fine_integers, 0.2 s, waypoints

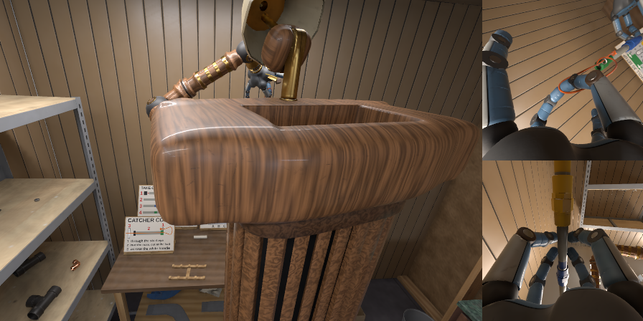R 612 -235 628, 47 89 0, -62 33 71, 30, tips 0 -25 178, 25 0 178, 0 25 178, -24 -1 178. L 599 -234 1019, 49 -67 -56, -67 11 -73, 0, tips 0 7 163, 121 0 174, 0 -8 162, -121 0 174. Base. Camera -453 298 1127, 86 -33 -39, -33 -94 5
61189,-23458,62829,-2642,17583,14280,3024,0,-2523,17785,2473,-23,17833,15,2461,17788,-2430,-106,17780,59895,-23389,101852,-14559,22910,-14408,0,0,693,16261,12090,-4,17436,-11,-795,16240,-12079,0,17435,0,0,0

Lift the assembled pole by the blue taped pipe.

61178,-23477,62889,-2640,17575,14284,1545,100,-1634,17405,1203,-616,17168,-653,1505,17308,-1416,581,17308,59871,-23381,101864,-14558,22912,-14405,0,0,419,16027,12163,-4,17458,-11,-343,15900,-12086,0,17428,-8,-7,-3
